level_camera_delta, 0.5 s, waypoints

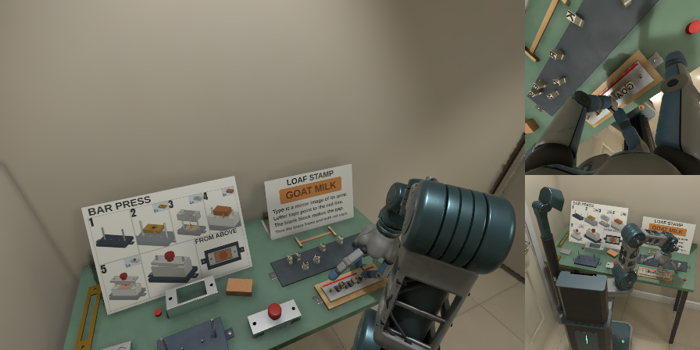R 291 618 475, -17 99 4, 37 10 -92, 12, tips 0 -16 157, 112 0 148, 0 15 157, -111 0 148. Base. Camera 1474, 0 53 85, 100 0 0

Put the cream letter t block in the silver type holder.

R500506499500500500488t500502498i500500500m500495498r499500500 B500500500
